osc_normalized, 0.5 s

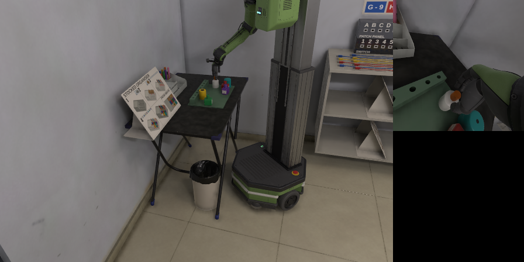R 167 -446 792, 0 0 -100, -35 -94 0, 38, tips 14 21 125, 24 73 125, 7 73 126, -10 40 66. Base. Camera 1168 1352 1628, -35 -77 -53, -89 45 -6

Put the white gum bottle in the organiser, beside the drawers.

[0.000, -0.002, -0.012, 0.000, 0.000, -0.014, 0.44, 0.006, 0.039, 0.000, 0.000, -0.030, 0.000, 0.000, -0.038, 0.000, 0.000, 0.000, 0.000, 0.000, 0.000, 0.000]
